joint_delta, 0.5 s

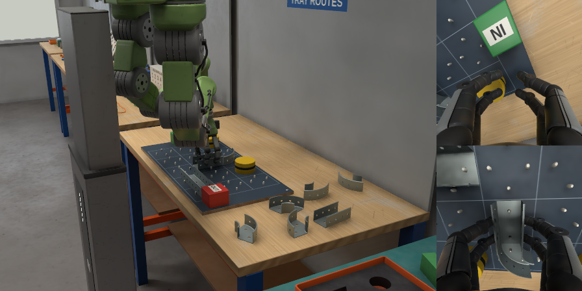R joints -60 -5 47 65 123 140 95, 301 158 863, 1 -6 -100, 1 100 -6, 44, tips 18 -31 146, 18 29 146, -18 30 146, -18 -30 146. L joints 36 -18 57 77 114 155 -40, 387 417 910, 1 0 -100, 47 88 0, 24, tips 18 20 147, 18 -20 146, -18 -19 146, -18 19 146. Torso joints 744. Base. Camera -325 -1295 1475, 39 86 -34, 91 -42 -2

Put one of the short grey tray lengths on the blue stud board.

R500501498501501498502502t500499500i500501500m500501500r500499500 L500500500500500500500501t500500500i500500500m500500500r500500500 B500500500
